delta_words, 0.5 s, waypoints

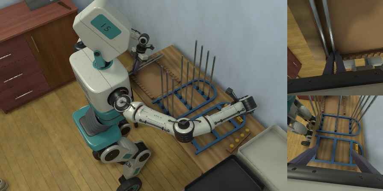R 303 1232 865, -28 84 47, 86 1 50, 128. L -175 1441 1380, -34 91 -24, 58 0 -81, 8. Base. Camera 2189, -6 78 63, 100 8 0

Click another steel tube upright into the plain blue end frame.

R right 0 L right 30 up 53 near 18 tipaway 1 cw 6 tipright 10 close 8 B500500500
